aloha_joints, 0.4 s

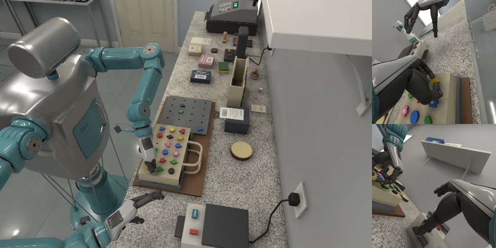R joints 8 95 -24 112 -141 -30 -140, 490 -316 154, 58 52 -63, 45 45 77, 96, tips 15 -12 123, 21 106 124, 4 106 125. L joints 107 6 -103 101 67 -48 56, 426 -131 88, -3 -5 -100, -61 80 -2, 6, tips 18 -31 106, 18 -60 108, 7 -44 66. Torso joints 297. Base. Camera 654 -612 859, -12 69 -72, 99 17 0
[1.876, 0.105, -1.797, 1.769, 1.175, -0.841, 0.981, 0.06, 0.018, -0.031, 0.106, 0.018, -0.060, 0.108, 0.007, -0.044, 0.066, 0.141, 1.660, -0.418, 1.956, -2.460, -0.517, -2.438, 1.00, 0.015, -0.012, 0.123, 0.021, 0.106, 0.124, 0.004, 0.106, 0.125, 0.297, 0.000, 0.000, 0.000]

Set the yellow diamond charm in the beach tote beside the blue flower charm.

[1.861, 0.102, -1.806, 1.770, 1.146, -0.843, 1.004, 0.02, 0.017, -0.032, 0.105, 0.018, -0.056, 0.106, 0.007, -0.044, 0.066, 0.140, 1.659, -0.417, 1.955, -2.462, -0.516, -2.436, 1.00, 0.015, -0.012, 0.123, 0.021, 0.106, 0.124, 0.004, 0.106, 0.125, 0.297, 0.000, 0.000, 0.000]
